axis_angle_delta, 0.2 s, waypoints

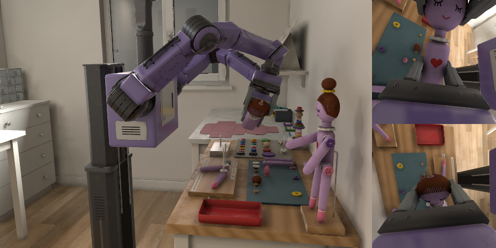R 454 -32 265, -26 -39 -89, -95 -6 30, 73. L 430 60 208, -23 -73 -65, -93 -2 36, 51. Base. Camera 451 -1228 438, -20 96 -19, 98 20 -2

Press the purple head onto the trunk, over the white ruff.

right position: 0.0 -0.2 0.1; rotation: 0.84 0.03 -0.55 0.4; gripper: 6.4
left position: 0.0 -0.2 0.1; rotation: -0.90 -0.37 -0.24 0.2; gripper: 4.1
base: 0.0 0.0 0.0
